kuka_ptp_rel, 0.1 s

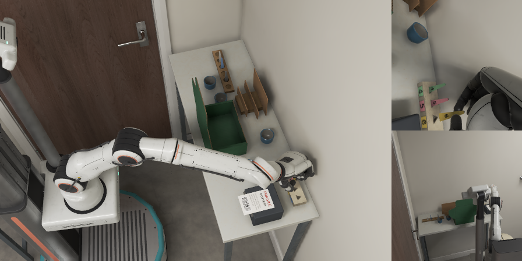R joints 16 40 64 28 51 -108, 866 -122 88, 36 -21 -91, 65 76 8, 0, tips 24 52 154, 26 78 157, 9 62 97, -14 58 87, -31 57 78. Torso joints 432. Base. Camera 469 -795 1541, 3 55 -84, 99 -12 -4

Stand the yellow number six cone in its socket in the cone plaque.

PTP_REL {A1 0.33, A2 0.72, A3 0.01, A4 2.01, A5 -0.09, A6 -2.49}
GRIP(0.5)
